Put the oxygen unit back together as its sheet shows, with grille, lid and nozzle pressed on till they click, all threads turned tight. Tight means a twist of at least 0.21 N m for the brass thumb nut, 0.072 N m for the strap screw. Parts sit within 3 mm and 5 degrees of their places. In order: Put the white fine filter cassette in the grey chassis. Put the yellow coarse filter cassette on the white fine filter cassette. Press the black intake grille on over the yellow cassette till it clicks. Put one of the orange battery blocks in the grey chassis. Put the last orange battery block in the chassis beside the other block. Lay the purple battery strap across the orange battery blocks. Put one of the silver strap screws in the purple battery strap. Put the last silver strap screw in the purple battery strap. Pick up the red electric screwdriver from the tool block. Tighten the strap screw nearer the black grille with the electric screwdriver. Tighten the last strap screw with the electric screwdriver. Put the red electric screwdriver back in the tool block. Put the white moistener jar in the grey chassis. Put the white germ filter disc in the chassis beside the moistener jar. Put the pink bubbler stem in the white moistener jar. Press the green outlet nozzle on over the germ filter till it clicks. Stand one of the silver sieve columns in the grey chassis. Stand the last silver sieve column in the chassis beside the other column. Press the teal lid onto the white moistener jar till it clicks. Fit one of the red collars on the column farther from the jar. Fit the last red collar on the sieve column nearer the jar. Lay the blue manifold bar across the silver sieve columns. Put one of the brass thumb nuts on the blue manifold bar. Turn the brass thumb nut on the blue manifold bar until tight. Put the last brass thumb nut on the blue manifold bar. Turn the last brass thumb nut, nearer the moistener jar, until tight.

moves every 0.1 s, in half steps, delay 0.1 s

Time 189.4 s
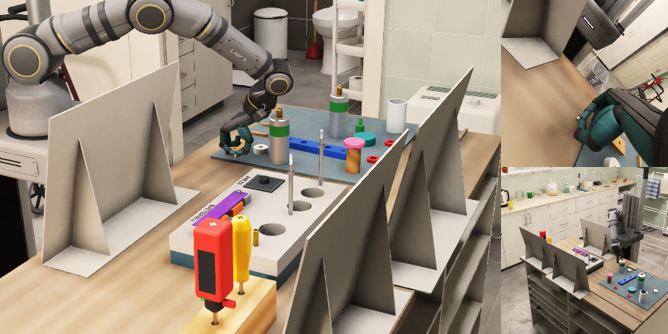C523 R490662649504600496410506542000t515532590i516544592m506537557e450572621

R509456504482542512500e496492516
R511462504482544514500
R510466506483544515500
R511470504485544516500
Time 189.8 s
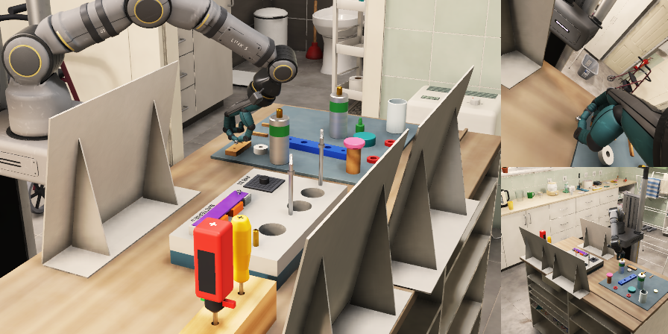C523 R491654650497599487421505561000t515532590i516544592m506537557e449569623

R511472504487544517500
R512472502487544517500
R512474502487546517500
R510474502488546519500
